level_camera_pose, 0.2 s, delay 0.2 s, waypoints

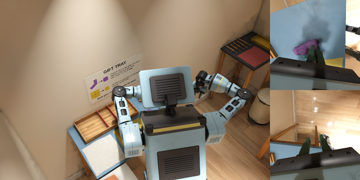R 445 1487 1307, -1 100 1, 82 1 -57, 32. L 155 1537 1193, 0 100 0, 11 0 -99, 6. Base. Camera 1623, -2 73 68, 100 3 0
R611872577499600501582501443032 L539884548500600500511500401006 B500500500

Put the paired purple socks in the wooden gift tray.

R612872577 L546897541500600500509500400006
